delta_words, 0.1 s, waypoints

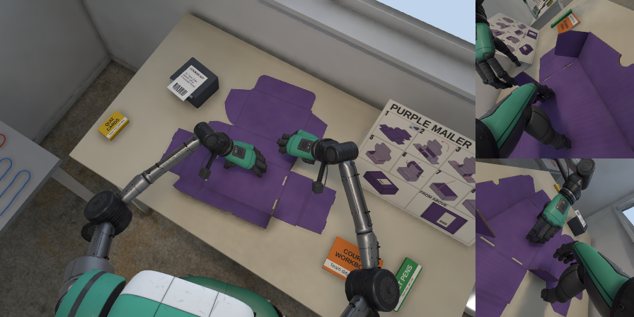R 166 1106 430, 10 98 19, -90 0 43, 72, tips 15 5 124, 21 90 125, 4 92 125, -12 92 122, -27 86 110. L 6 1182 411, 2 100 2, -97 2 22, 95, tips 15 8 123, 21 -101 125, 4 -103 124, -12 -101 122, -28 -101 104. Base. Camera 1197, -1 93 36, 100 1 0

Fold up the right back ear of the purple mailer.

R right 1 down 6 away 2 tipaway 0 close 9t500505500i500495500m500495500r500495500l499500499 L left 3 down 19 near 1 tipnear 1 tipleft 1 close 1t503499500i500500500m500499502r500500500l500500500 B500500500
